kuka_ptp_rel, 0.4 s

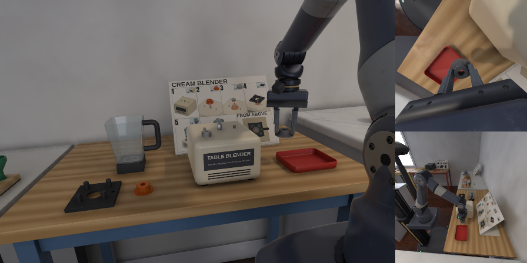R joints 11 32 89 0 59 -159, 493 -85 121, 0 1 -100, 53 85 0, 36. Torso joints 516. Camera -112 303 335, 94 -18 -29, -20 -98 -5

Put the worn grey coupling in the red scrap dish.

PTP_REL {A1 7.50, A2 6.10, A3 0.50, A4 0.09, A5 -6.70, A6 -2.76}
GRIP(0.1)
